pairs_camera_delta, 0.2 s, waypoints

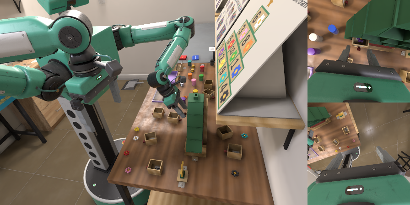R -130 24 501, 14 79 59, -41 59 -69, 110. L 144 41 914, 61 70 38, -24 62 -75, 54. Base. Camera 697, -14 -79 -59

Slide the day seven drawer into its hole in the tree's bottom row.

R: rotation rx=-0.1 ry=+0.0 rz=+0.0 | L: position x=+0 y=+0 z=+0 grip=-28 | base forward=+0 left=+0 turn_left=+0.0
